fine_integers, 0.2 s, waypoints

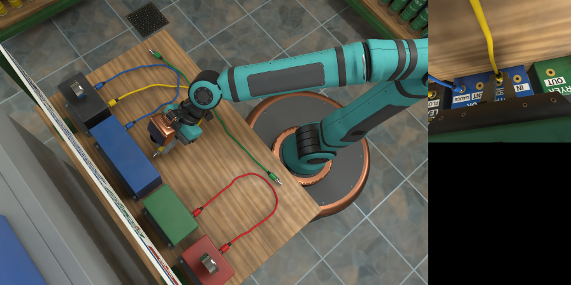R 515 -332 50, 68 -8 -73, 11 99 0, 15. Camera 694 -75 990, -29 -16 -94, -67 74 8
51549,-33233,5033,1358,23788,-505,1541

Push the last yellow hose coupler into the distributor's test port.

52285,-34278,4957,1785,23728,-753,0
